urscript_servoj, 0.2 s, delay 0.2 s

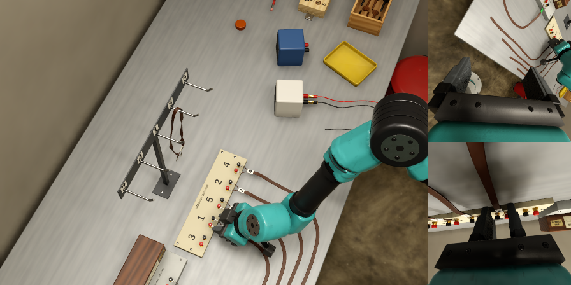R joints 21 34 119 -130 28 130, 641 -439 28, 50 -31 -81, 52 85 -1, 28. L joints -23 24 130 -91 3 -72, 553 -5 188, 42 -42 -81, -10 -90 41, 94. Camera 681 45 1439, -3 -46 -89, -99 12 -3
servoj([0.3658, 0.5897, 2.0804, -2.2745, 0.4819, 2.2632]) # right
rq_move(179) # right
servoj([-0.3951, 0.4254, 2.2680, -1.5852, 0.0577, -1.2548]) # left
rq_move(0) # left

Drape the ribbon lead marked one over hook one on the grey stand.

rq_move(253) # right
